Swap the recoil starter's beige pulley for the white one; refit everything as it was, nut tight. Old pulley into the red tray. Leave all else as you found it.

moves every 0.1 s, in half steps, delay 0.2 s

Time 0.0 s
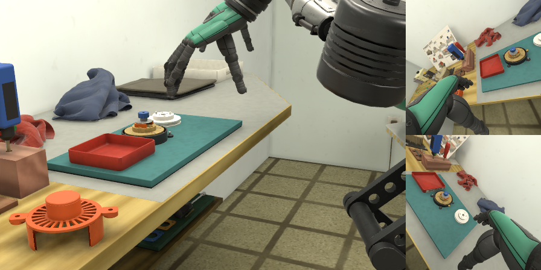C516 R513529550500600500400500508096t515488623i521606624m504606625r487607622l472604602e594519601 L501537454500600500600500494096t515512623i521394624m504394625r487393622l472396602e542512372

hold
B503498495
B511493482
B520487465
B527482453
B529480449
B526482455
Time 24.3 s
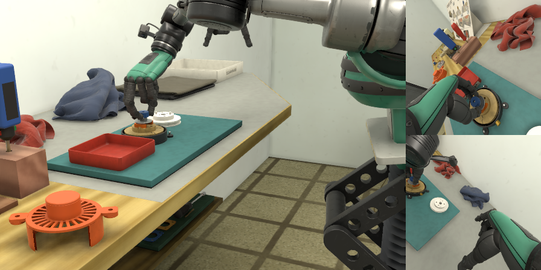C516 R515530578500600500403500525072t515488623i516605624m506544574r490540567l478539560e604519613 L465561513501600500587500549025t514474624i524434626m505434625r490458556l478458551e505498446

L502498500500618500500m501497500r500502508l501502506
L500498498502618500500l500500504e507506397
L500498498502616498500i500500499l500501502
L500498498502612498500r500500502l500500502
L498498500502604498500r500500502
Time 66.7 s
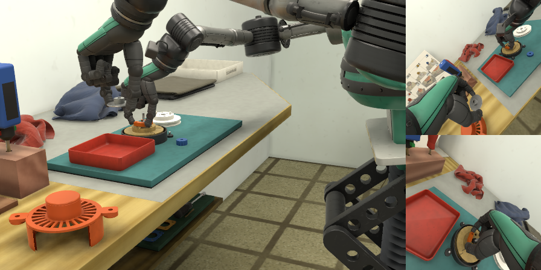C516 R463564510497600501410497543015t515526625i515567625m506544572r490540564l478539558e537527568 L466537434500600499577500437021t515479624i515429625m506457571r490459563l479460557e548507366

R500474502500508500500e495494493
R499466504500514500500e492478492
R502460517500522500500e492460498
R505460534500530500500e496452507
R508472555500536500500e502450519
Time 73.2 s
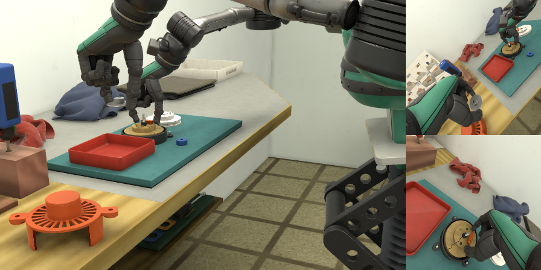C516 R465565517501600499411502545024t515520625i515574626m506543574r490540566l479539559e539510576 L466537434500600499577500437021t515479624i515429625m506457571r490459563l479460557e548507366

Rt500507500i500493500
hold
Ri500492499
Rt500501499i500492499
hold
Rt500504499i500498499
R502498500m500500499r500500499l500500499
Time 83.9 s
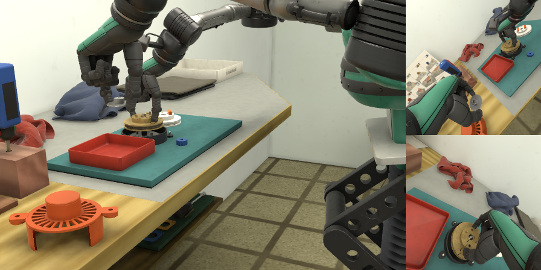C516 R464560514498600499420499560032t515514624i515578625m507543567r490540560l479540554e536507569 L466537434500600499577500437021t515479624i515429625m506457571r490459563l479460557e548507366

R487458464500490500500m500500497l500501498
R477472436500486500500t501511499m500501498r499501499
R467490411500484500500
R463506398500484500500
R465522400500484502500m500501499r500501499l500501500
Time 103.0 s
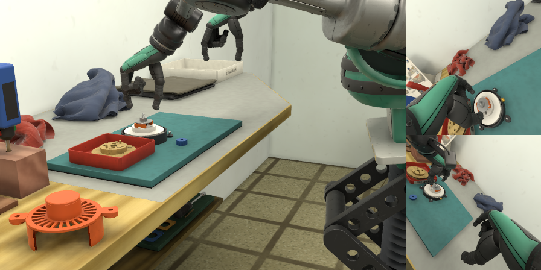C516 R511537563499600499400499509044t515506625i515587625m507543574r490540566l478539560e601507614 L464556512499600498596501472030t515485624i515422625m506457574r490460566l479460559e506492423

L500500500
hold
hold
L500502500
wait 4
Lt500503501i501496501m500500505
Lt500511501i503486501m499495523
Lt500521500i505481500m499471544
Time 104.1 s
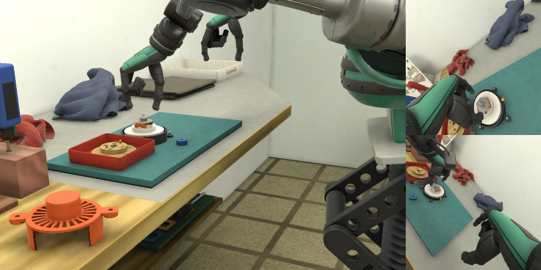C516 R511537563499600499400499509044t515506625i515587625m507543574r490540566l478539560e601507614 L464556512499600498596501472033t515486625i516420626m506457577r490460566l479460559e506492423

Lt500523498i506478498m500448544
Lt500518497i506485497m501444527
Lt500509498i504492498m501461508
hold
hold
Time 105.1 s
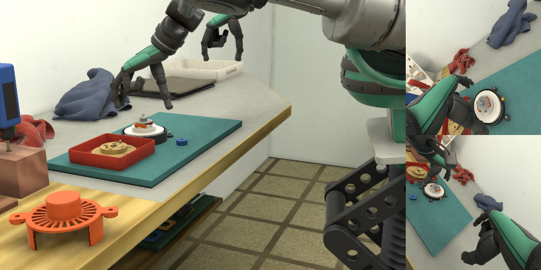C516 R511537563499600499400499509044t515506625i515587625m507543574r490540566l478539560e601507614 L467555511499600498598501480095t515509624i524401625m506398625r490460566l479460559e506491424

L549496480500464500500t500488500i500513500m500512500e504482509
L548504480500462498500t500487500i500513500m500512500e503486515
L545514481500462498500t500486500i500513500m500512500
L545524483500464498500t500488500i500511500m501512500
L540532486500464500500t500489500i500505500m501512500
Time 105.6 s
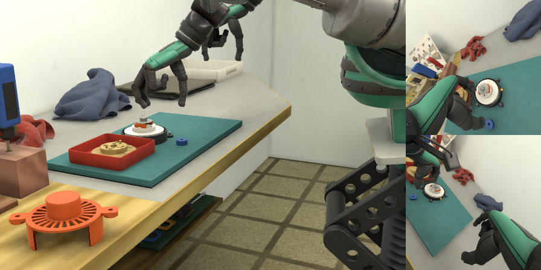C516 R511537563499600499400499509044t515506625i515587625m507543574r490540566l478539560e601507614 L480556506499600499599501515051t515488624i524425625m506419625r490460566l479460559e507488426

L533538489500464500500t500499500i500500501m500501500
L525544491500462500500t501497500i500503500m500502500r500500499
L518546494500464498500t501500500i500502500m500503500r499500500
L511542496500472498500t500496500
L505536497500482500500t500495500r500500501
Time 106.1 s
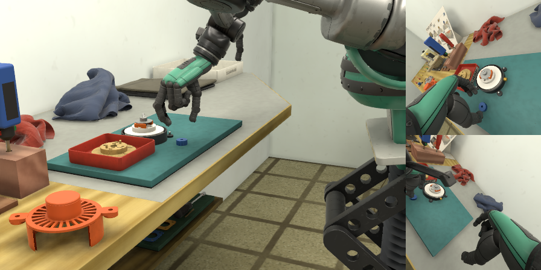C516 R511536563499600499400499509044t515506625i515587625m507543574r490540566l478539560e601507614 L486565504500600500591500542039t515481624i524430626m506426625r490460565l479460559e505493433

L500522498500490500500t500493499i500503499m500502499r500499500e499504512
Lt500499500i500500499m500501500e501498506
L500498500t500499500i500499500
hold
Li500499501
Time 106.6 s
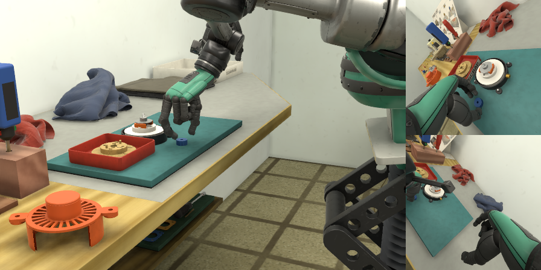C516 R511537563499600499400499509044t515506625i515587625m507543574r490540566l478539560e601507614 L487570504500600500586500551032t515477624i524430625m507430625r490459566l479460559e505495436

hold
L500500500
L498508498
L497516497498502500500
L497518497
L500516500
L502512498
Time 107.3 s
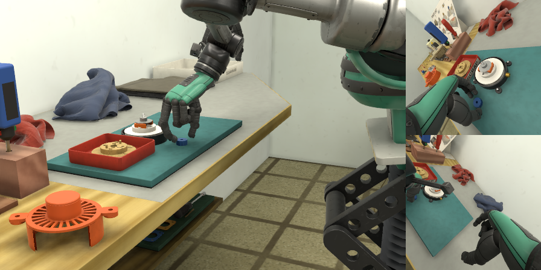C516 R511537563499600499400499509044t515506625i515587625m507543574r490540566l478539560e601507614 L486573503500600499587500550032t515476624i524429626m507430625r490459566l479460559e505496436

hold
L500500500
hold
L500500500
Lt500496500i500506500m500505500
hold
Lt500496500i500506500m500505500
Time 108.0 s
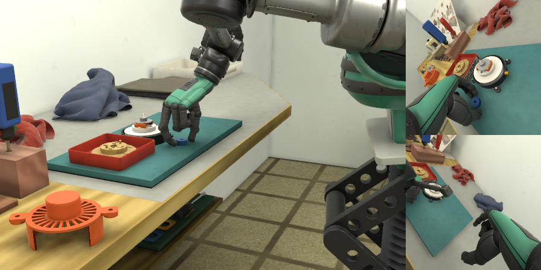C516 R511537563499600499400499509044t515506625i515587625m507543574r490540566l478539560e601507614 L486574503500600499587500550031t515476624i524430626m507430625r490459566l479460559e504497436

Lt500496500i500506500m500505500
Li500506500m500505500
Lt500501500i500507500m500503500
Lt500497499i500502499
Lt500492498i499503498m500503498r500500498l500500499
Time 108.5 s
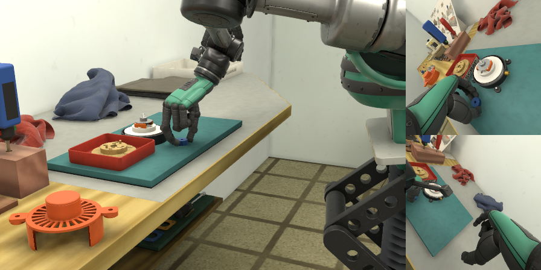C516 R511536563499600499400499509044t515506625i515587625m507543574r490540566l478539560e601507614 L486574503500600499587500550020t515473625i524438626m507437626r490459566l479460559e504497436

L500492500500496500500r500500497l501500497
L498474500500488500500
L493458503500478500500r500500497
L487450505500468500500t501494499r500500497l500500498
L477450509500462500500i500503500
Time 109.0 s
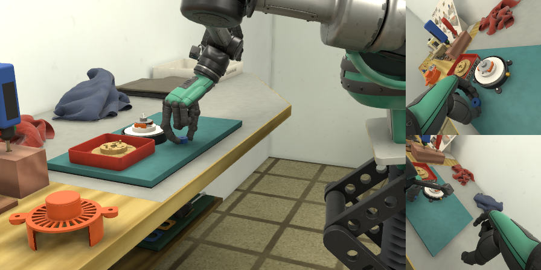C516 R511537563499600499400499509044t515506625i515587625m507543574r490540566l478539560e601507614 L486571503500600499584500554019t515472624i524438625m507437625r490460563l479460557e505496437

L470454514500460500500e506486536
L466460515500460500500
L461464518500460502500
L457470519500460502500t501492498r500499499l500499499
L455478519500462500500i499504498e510504556
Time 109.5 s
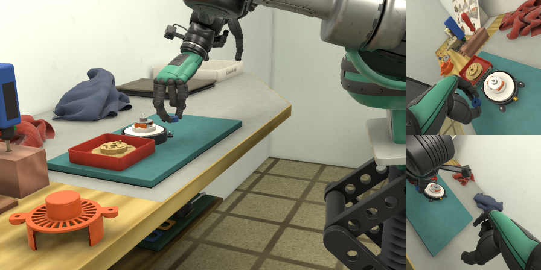C516 R511537563499600499400499509044t515506625i515587625m507543574r490540566l478539560e601508614 L478558507500600500559500581019t515472624i524438626m507437625r490460560l479460555e506494446

L452482520500462500500t501491498m499504499r500499498l500499498e516502559
L448488521500460502500r500499498e518516567
L456500521500466502500t501492498i499504499e515536563
L470514514500478500500r500499499e511536543
R500498500 L485516505500488500500e505528522
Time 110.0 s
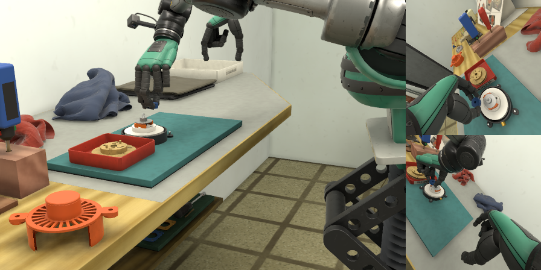C516 R511537563499600499400499509044t515506625i515587625m507543574r490540566l478539560e601508614 L467555512501600499529501596019t515471624i524438625m506437625r490458558l478459553e510498461

hold
L498502500t501495499i500504499m500503499
Lr500500501
Ll501500501
Lt501494499i499503499
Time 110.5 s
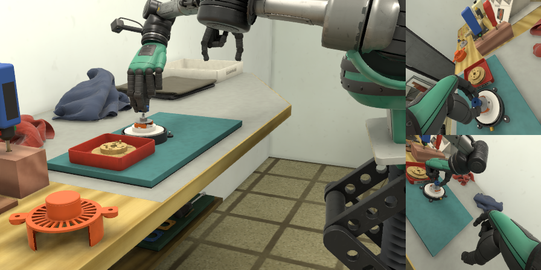C516 R511536563499600499400499509044t515506625i515587625m507543574r490540566l478539560e601507614 L464557513501600499524501597019t515471624i524438626m506437625r490458558l478459553e511502464

L500500498
L501500496500500498500
L500502498
L500506500e498514502
L500508500
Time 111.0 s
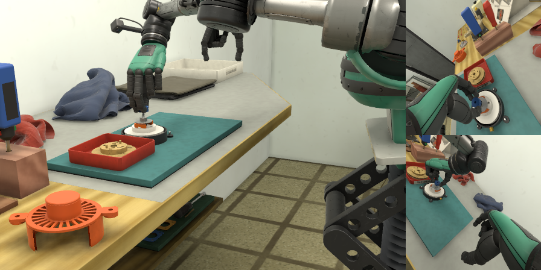C516 R511536563499600499400499509044t515506625i515587625m507543574r490540566l478539560e601507614 L464557512502600499524500597019t516472624i524438625m506438625r490458559l479459554e510502464

L500508498
L500506500
L500508500
hold
hold
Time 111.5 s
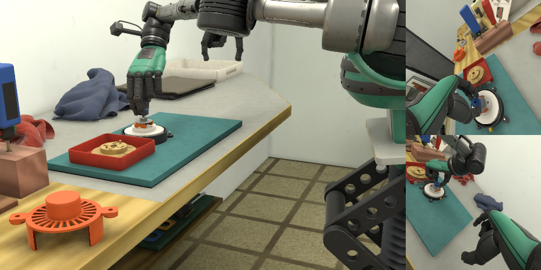C516 R511536563499600499400499509044t515506625i515587625m507543574r490540566l478539560e601507614 L464559512502600499524500597019t516472624i524438625m506437625r490458559l479459554e510504464

hold
L500500500500546500500t500491498i499505499m500504499
L500500500500592500500t500490497m500504498r500500499l500500499
L500500498500616500500t500490497i499506499m500505498r500500498l500500498
L502502498500618500500t501488497i499506498m500506498
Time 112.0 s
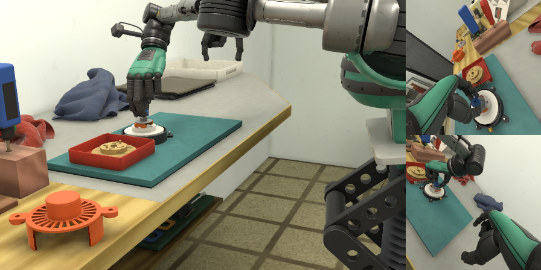C516 R511537563499600499400499509044t515506625i515587625m507543574r490540566l478539560e601507614 L464560513502600499542500591018t515471624i524438626m506437626r490458559l479459554e508502457

L502502498500618500500t501486496i499506498r499499498l500499498
L503500497500618500500m500506498
L503500497500618498500t500486496
L501500496500618498500i499507498
L501500496500616498500e511514406
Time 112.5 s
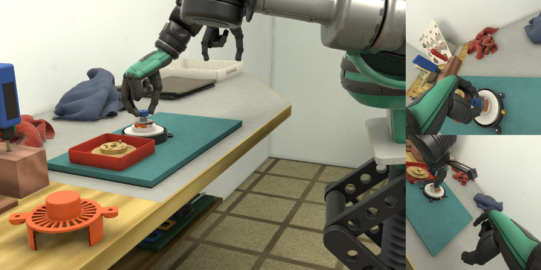C516 R511537563499600499400499509044t515506625i515587625m507543574r490540566l478539560e601507614 L465560512499600497600501500018t516471624i524438626m506438625r489457556l478458551e504498430

L501500496502614500500
L501500496502606500500e513516439
L499500496502596498500
L497500495502590498500
L497502495502590498500t499488497m500508497
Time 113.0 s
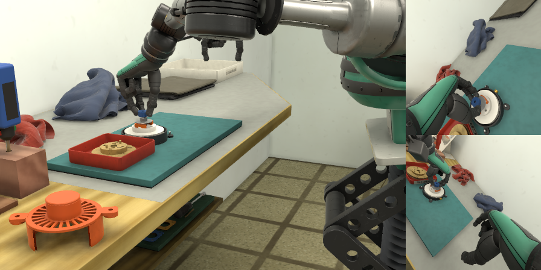C516 R511536563499600499400499509044t515506625i515587625m507543574r490540566l478539560e601507614 L465560512497600498564500423018t516470624i524438626m506437626r489457556l478458551e507502413

L497500497500590498500e491556521
L497500497500596498500
L497502495500606498500
L495502497500614498500
L495502497498616498500
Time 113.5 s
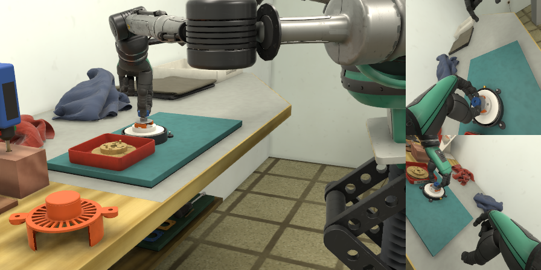C516 R511537563499600499400499509044t515506625i515587625m507543574r490540566l478539560e601507614 L465560512497600501488500401018t516470624i524438626m507437626r489457556l478458551e504514420

L497500497500588498500
L498500498500546498500
hold
hold
hold
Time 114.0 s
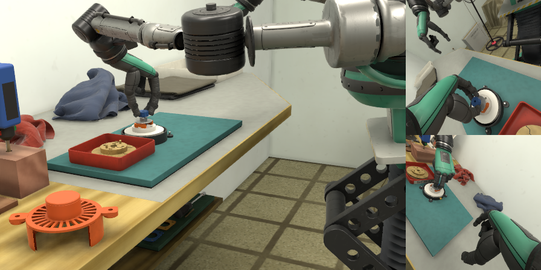C516 R511537563499600499400499509044t515506625i515587625m507543574r490540566l478539560e601507614 L465560512498600503426501433017t515469624i524438626m507436626r489457556l478458551e504516439

L500500500495498497500t500492498i499506498m500506497
L500500502493498496500t500498499i500502499m500502499
Lt500501500i500499500m500499500
L500500500498492500500t500501500i500498500m500498500
L500500500500454500500t500501500i500498500m500498500e495500438
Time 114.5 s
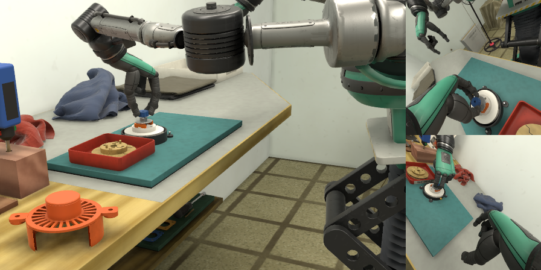C516 R511537563499600499400499509044t515506625i515587625m507543574r490540566l478539560e601507614 L465560512500600500427500432020t515471624i525437626m507436626r489457556l478458551e504515442

L500500500500412500500t500502500i500497500m500497500
L502498498500386500500t500506500i499492500m500494500r500501502l500501501
L504498499502382500500t500505500i499492500r500502503l500502504e514480390
L504498501502390500500t500503500i499496500m500497500r501503505l501503504
L503498503502398500500r500501506l501501505
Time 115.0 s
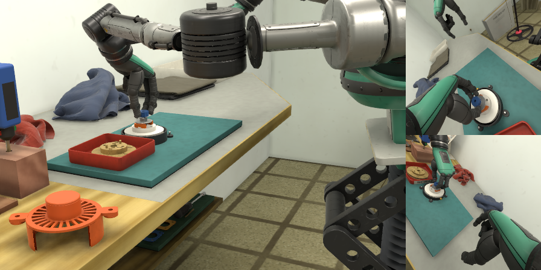C516 R511536563499600499400499509044t515506625i515587625m507543574r490540566l478539560e601507614 L464560512499600498478498402029t515475624i524431626m507431626r490458557l478459551e504514420

L503498503502404500500i500502500
L502498502502408500500r500500504l500500503
L502500502502408500500m500501499r500500502l501501502
L500500502500400500500r500500502l500500502
L500500502500392500500
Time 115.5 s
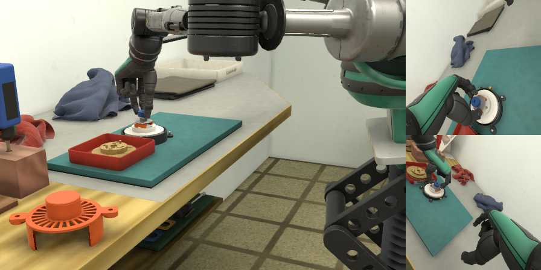C516 R511536563499600499400499509044t515506625i515587625m507543574r490540566l478539560e601507614 L465560512500600499560499420032t515477624i524430626m507429626r490460564l478461558e506505413

L500500502500384500500r500500501l500500501e487482577
L499500504500382500500
L498498502498380500500
L500502502498380500500e498506612
L500500502498380500500
